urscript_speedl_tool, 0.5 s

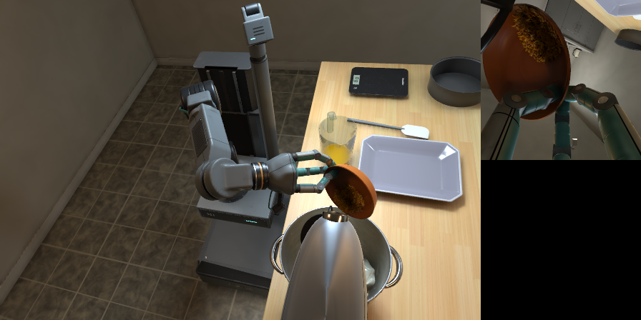R 95 657 492, 96 24 17, -13 -14 98, 0, tips 0 -8 146, 5 4 145, -5 5 145. Camera 1011, -13 76 64, 99 16 0

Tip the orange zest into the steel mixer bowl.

speedl(in_tool([-0.015, -0.022, -0.045, -0.20, -0.40, 0.29]), a=5)
rq_move(190)
set_thumb([0.000, 0.000, 0.000])
set_index([0.000, 0.000, 0.000])
set_middle([0.000, 0.000, 0.000])
